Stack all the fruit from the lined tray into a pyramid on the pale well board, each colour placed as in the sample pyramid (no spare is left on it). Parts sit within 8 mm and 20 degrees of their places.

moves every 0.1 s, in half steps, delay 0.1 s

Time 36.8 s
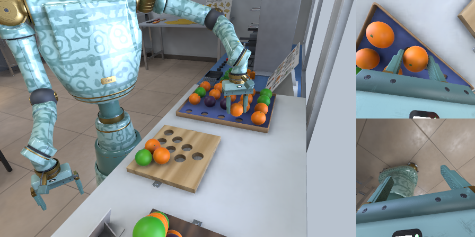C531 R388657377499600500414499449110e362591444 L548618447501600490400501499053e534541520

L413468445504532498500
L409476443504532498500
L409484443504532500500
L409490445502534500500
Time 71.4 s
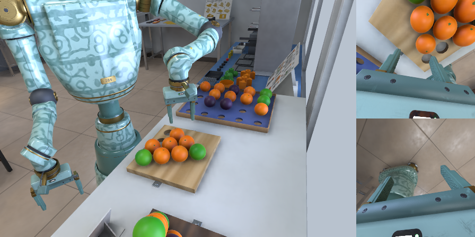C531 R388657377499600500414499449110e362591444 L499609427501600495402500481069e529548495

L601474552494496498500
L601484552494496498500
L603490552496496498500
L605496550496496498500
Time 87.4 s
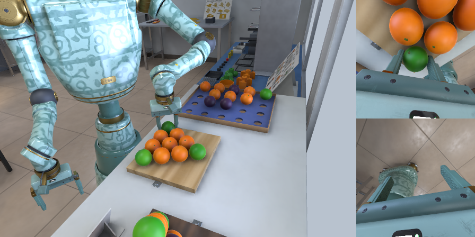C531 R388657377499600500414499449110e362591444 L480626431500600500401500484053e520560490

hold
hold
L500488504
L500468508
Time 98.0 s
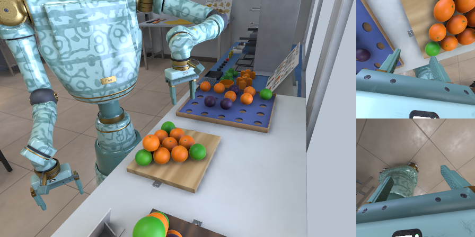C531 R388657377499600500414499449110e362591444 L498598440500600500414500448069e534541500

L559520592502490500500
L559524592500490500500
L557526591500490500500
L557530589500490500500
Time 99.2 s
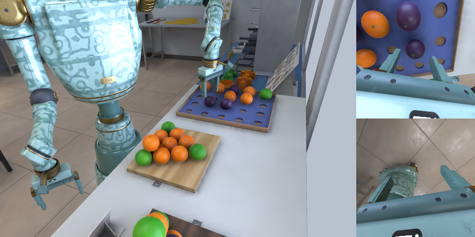C531 R388657377499600500414499449110e362591444 L527614484500600500425500434069e533521545

hold
L498520500
L498540500
L500552502
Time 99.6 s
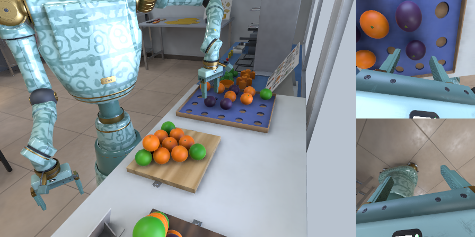C531 R388657377499600500414499449110e362591444 L527617484500600500425500434069e533522545

L500550502
L500536500
L498522500
hold
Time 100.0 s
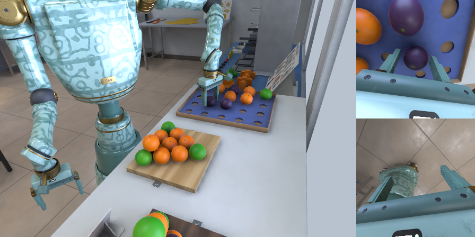C531 R388657377499600500414499449110e362591444 L527626484500600500425500434069e533528542

hold
hold
L500500500500500500483
hold
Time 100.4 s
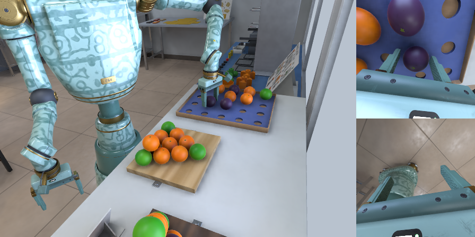C531 R388657377499600500414499449110e362591444 L527627484500600500425500434064e533528541

hold
L500498500
L500498500500500500497
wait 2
L496482496500498498500
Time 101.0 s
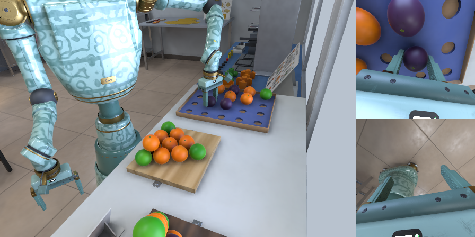C531 R388657377499600500414499449110e362591444 L527627484500600500425500434053e533529541

L493464488500496498500
L486452469500494500500
L477448449500492500500
L468450428500492500500
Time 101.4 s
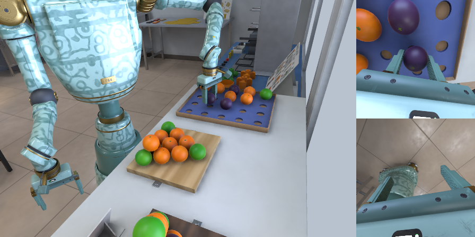C531 R388657377499600500414499449110e362591444 L525621481500600500427500432053e533527541

L461456416500492500500
L457464409500490500500
L455470407500490500500
L455474405500490500500e503536408
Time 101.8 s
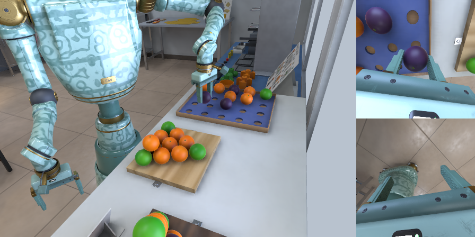C531 R388657377499600500414499449110e362591444 L518612464500600500432500427053e535534531

L456478403500490500500
L454484403500490500500
L453488405500490500500
L453490405498490500500
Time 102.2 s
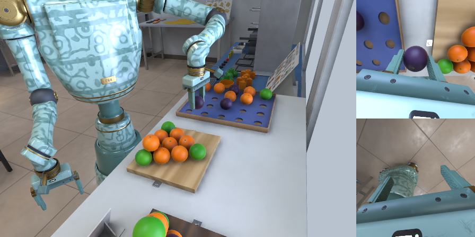C531 R388657377499600500414499449110e362591444 L508607444500600501437500422053e534541510

L452494403498492500500
L451498405500492500500
L451502405500490500500
L451508405498490500500
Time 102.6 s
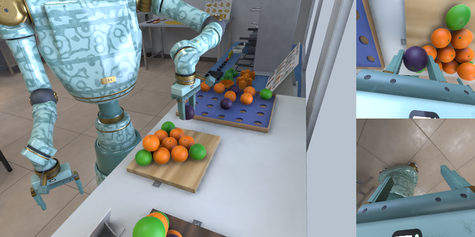C531 R388657377499600500414499449110e362591444 L498606423500600501443501418053e528545489

L451516409498490498500
L457520421498490500500
L464524438498492500500
L473526456498494500500
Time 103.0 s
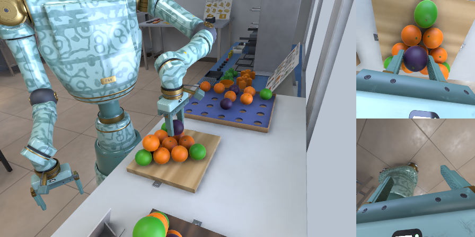C531 R388657377499600500414499449110e362591444 L488609404500600501449501414053e517548470

L480526471498496500500
L489520483
L494514492
L498506498
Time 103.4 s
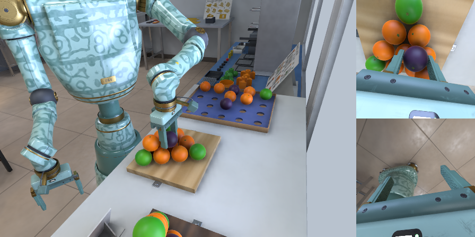C531 R388657377499600500414499449110e362591444 L484614397500600501452501412053e510550464

hold
hold
L500500500500498500516
hold
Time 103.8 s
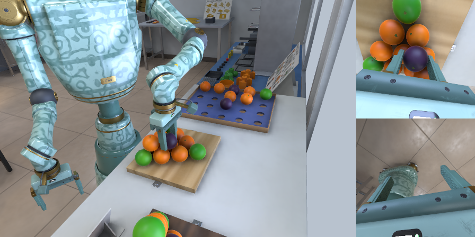C531 R388657377499600500414499449110e362591444 L483615397500600500452500412053e509551464

hold
hold
L500496502
L504478502500502500500
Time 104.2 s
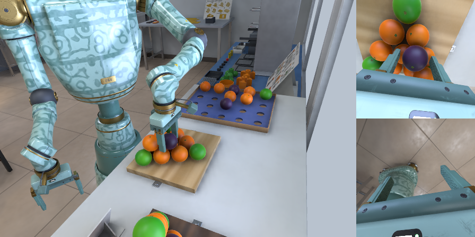C531 R388657377499600500414499449110e362591444 L483615397500600500453500412069e509551463

L510456501500506500500
L516432503500508500500
L522418507500510500500
L535408520500512500500
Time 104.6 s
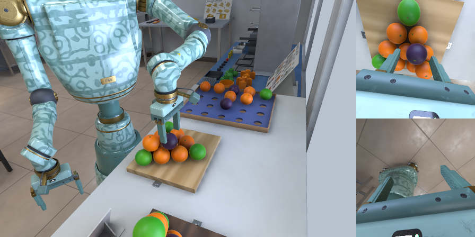C531 R388657377499600500414499449110e362591444 L486605397500600500449500414069e512547464

L546408537500514500500
L557424557502516500500
L566446574502516500500
L569470586502514500500e555488589
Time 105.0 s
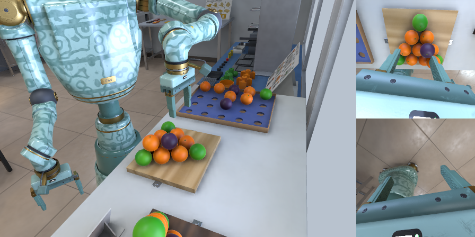C531 R388657377499600500414499449110e362591444 L496587406500600499440500420069e523537471

L571490594502514500500
L568508596502514500500
L566520596502514502500
L564528596502514500500
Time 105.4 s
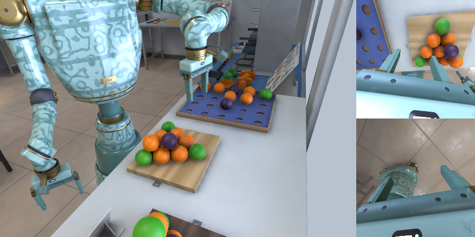C531 R388657377499600500414499449110e362591444 L510586425500600499432500427069e533535491

L563534596502514500500
L561540594502514500500
L561544592500514500500
L559546590500514500500
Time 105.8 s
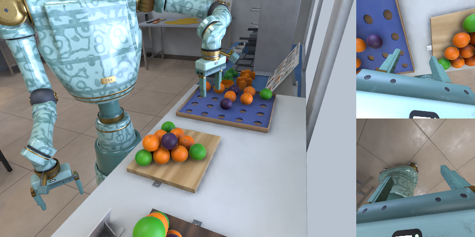C531 R388657377499600500414499449110e362591444 L524594445500600500425500434069e537534513

L557550589500514500500
L555554587502514500500
L555554585502514500500
L548550573500514500500
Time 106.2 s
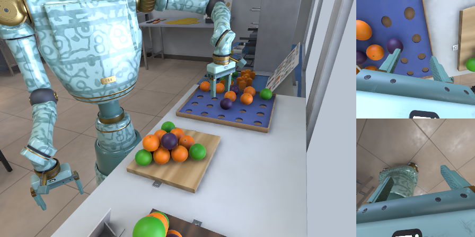C531 R388657377499600500414499449110e362591444 L536605463500600500418500442069e536530531

L541544560500514500500
L527534544500510500500
L518524529500506498500
L509512515
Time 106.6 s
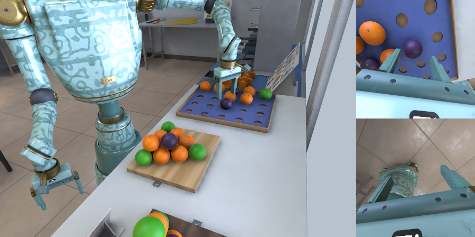C531 R388657377499600500414499449110e362591444 L544614475500600500414500450069e534527539

L502502504500502500500
L500498500
hold
L500504500
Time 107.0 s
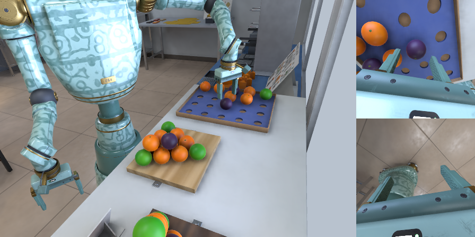C531 R388657377499600500414499449110e362591444 L545614476500600500413500450069e534527540

L498520500
L496538500
L498548498
L498548498
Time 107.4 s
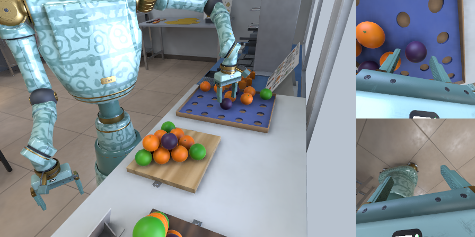C531 R388657377499600500414499449110e362591444 L544620476500600500413500450069e534529539

L498536500
L500520502
L500508502
hold
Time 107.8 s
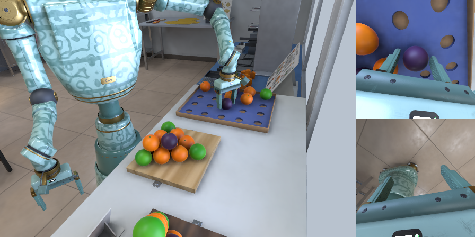C531 R388657377499600500414499449110e362591444 L544627476500600500413500450069e534533536

hold
L500500500500500500482
hold
hold
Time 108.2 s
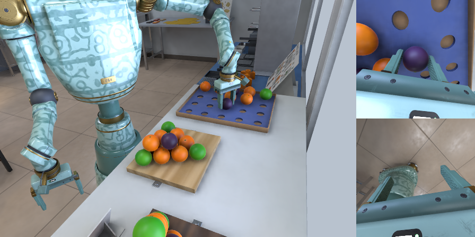C531 R388657377499600500414499449110e362591444 L544627476500600500413500450055e534533536

hold
hold
hold
L494482496
L489464489500504500500
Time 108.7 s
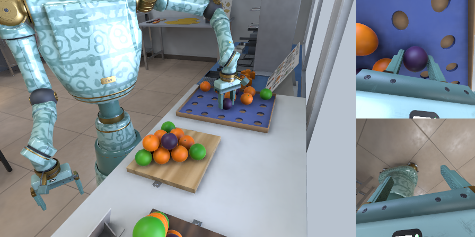C531 R388657377499600500414499449110e362591444 L544627476500600500413500450053e534534536

L475452479500506500500
L460448464500508500500
L445448449500508500500
L434454438500510500500
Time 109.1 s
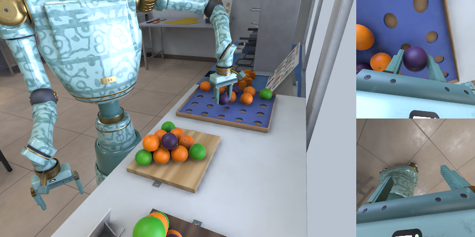C531 R388657377499600500414499449110e362591444 L538617470500600500411500454053e534531536

L426464434500510500500
L424470431500510500500
L422476429500510500500
L422480429500512500500
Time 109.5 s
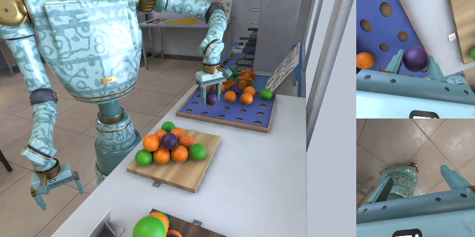C531 R388657377499600500414499449110e362591444 L522609456501600500408501461053e535537527

L422484427500512500500
L422486427500510502500
L422490427500510502500
L424494427500510500500
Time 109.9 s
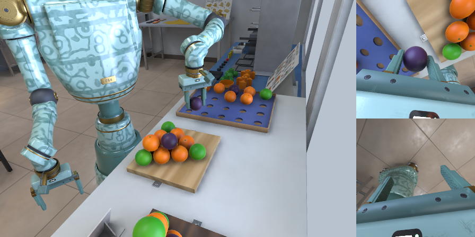C531 R388657377499600500414499449110e362591444 L504606439500600500405500469053e532545505

L422498427498510500500
L422502427498510500500
L424508427500510500500
L428514430500512500500
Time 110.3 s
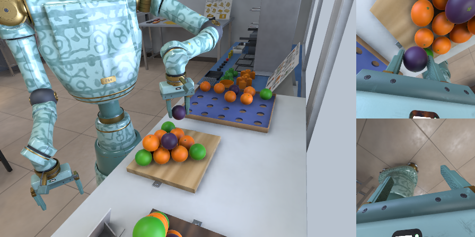C531 R388657377499600500414499449110e362591444 L490607425500600500403500475053e527549490

L438520436498510500500
L449524447498508502500
L464526462498508502500
L475524475
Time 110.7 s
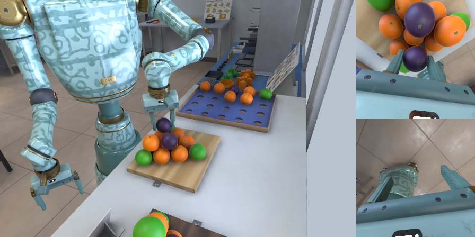C531 R388657377499600500414499449110e362591444 L477611412500600500402500482053e517553474

L487520485
L492512492500502500500
L498506496
hold
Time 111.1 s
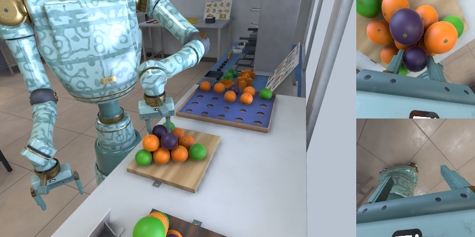C531 R388657377499600500414499449110e362591444 L475615409500600501401500484053e512555471

hold
hold
L500498502500500500516
hold
hold
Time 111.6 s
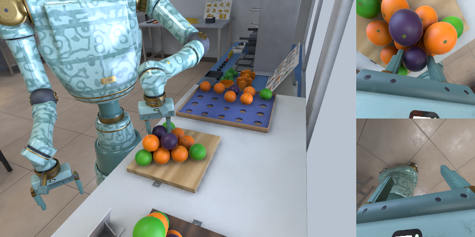C531 R388657377499600500414499449110e362591444 L475615409500600500401500484069e512556471

L502500500
L502490502
L500470508
L505452518
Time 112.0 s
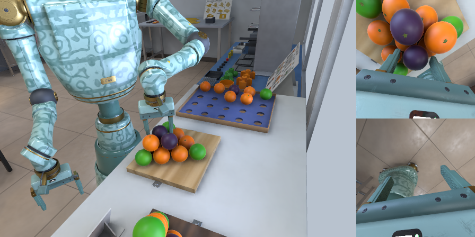C531 R388657377499600500414499449110e362591444 L475614409500600500401500484069e512555471

L516440535500498500500
L533440554
L550448571e556472563
L561462582
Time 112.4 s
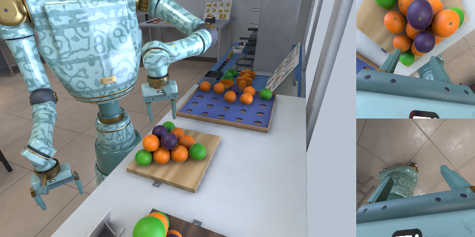C531 R388657377499600500414499449110e362591444 L480602418500600499401500484069e520549475

L567476586
L569484588
L571490586
L573496586
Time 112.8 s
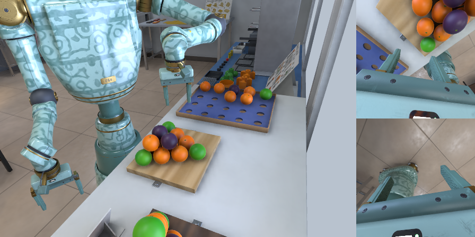C531 R388657377499600500414499449110e362591444 L494597435500600499401500484069e531544494

L573502586502498500500
L573504586
L573506584
L573508584
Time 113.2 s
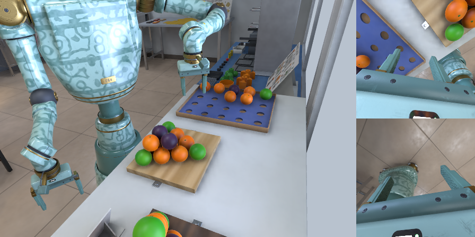C531 R388657377499600500414499449110e362591444 L509597453500600500401500483069e536537517

L573510584
L573514584
L573516582500498500500
L573518582
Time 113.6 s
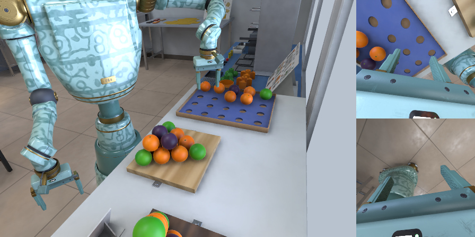C531 R388657377499600500414499449110e362591444 L525600471500600500401500483069e535526538

L571518582
L571520582
L573522580
L571526580
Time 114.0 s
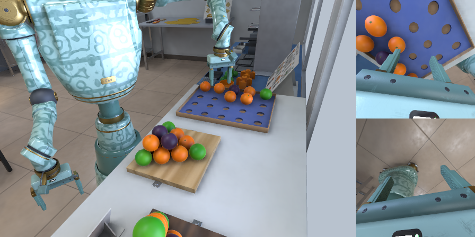C531 R388657377499600500414499449110e362591444 L540604488500600500402500482069e531514549

L569528580
L564530574
L556528563
L543524549
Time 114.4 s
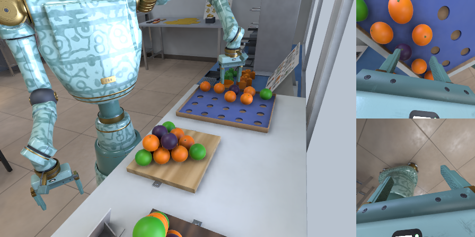C531 R388657377499600500414499449110e362591444 L554610504500600500402500482069e529509553

L528520534
L515514519500498500500
L506506508
hold
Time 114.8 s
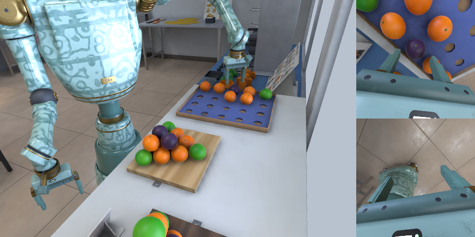C531 R388657377499600500414499449110e362591444 L560614511500600500402500481069e529509553

hold
hold
L500520500
L500540498
L500552498
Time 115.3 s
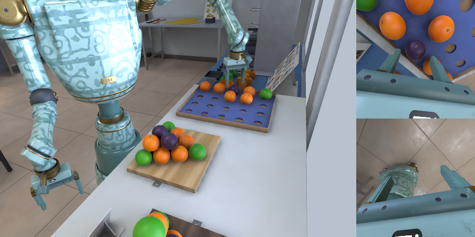C531 R388657377499600500414499449110e362591444 L560617511500600500402500481069e529510552

L500548500
L500536500
L500522500
L500510500
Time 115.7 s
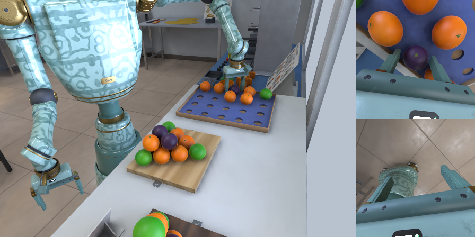C531 R388657377499600500414499449110e362591444 L560626510500600500402500481069e531517549

hold
hold
L498498500500500500482
hold
hold
